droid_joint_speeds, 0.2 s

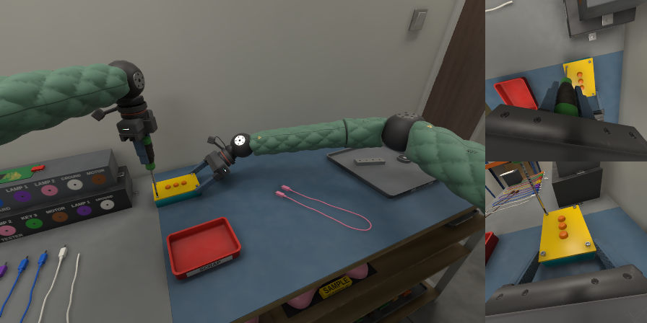R joints 91 35 -99 86 -38 34 -61, 912 24 32, 14 87 -47, 99 -15 0, 100. L joints 116 31 -109 82 112 -88 102, 890 155 185, 0 0 -100, 82 -57 0, 29. Torso joints 455. Base. Camera 267 210 487, 74 -44 -51, -53 -85 -4

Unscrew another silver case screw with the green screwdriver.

[0.01, 0.00, 0.00, 0.00, 0.00, 0.00, 0.01, 0.20, -0.13, 0.06, 0.23, 0.03, -0.15, -0.14, -2.05, 0.91, -0.011, 0.000, 0.000, 0.00]
